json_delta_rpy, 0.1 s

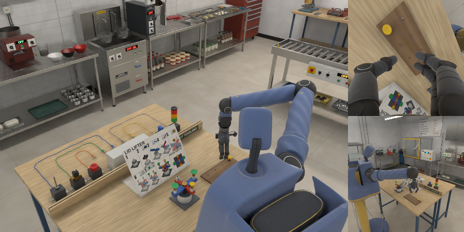R 620 -380 133, -2 0 -100, -88 47 2, 44, tips 0 -34 176, 15 33 178, -15 33 178. Base. Camera -509 672 1372, 72 -44 -53, -53 -85 -1

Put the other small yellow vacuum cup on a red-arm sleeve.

{"arm": {"position": {"x": 4.9, "y": -19.9, "z": -8.0}, "rotation": {"roll": -0.1, "pitch": 0.0, "yaw": -1.6}}}
